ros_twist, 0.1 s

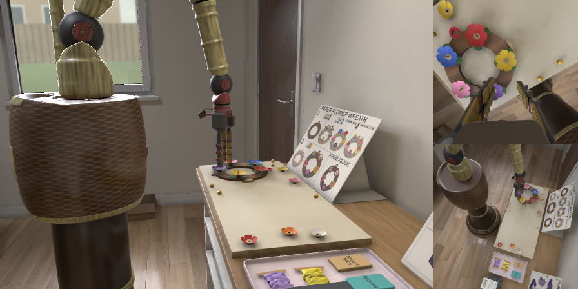R 489 -3 93, 1 0 -100, -70 -71 -1, 55. Base. Camera -34 -1180 445, 38 90 -22, 92 -39 -2

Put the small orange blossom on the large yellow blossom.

twist: {linear: {x: -0.018, y: -0.237, z: -0.002}, angular: {x: 0.00, y: 0.00, z: 0.00}}
gripper: {position: 0.048}
cmd_vel: {linear: {x: 0.000, y: 0.000}, angular: {z: 0.00}}
